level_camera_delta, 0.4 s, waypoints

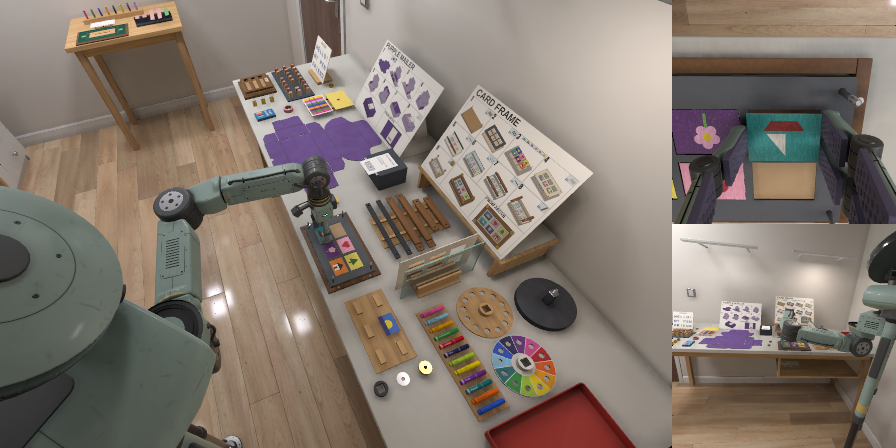R -78 882 698, 1 100 0, -37 0 93, 55. Base. Camera 920, -3 77 63, 100 4 0

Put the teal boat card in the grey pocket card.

R499504501501500500496
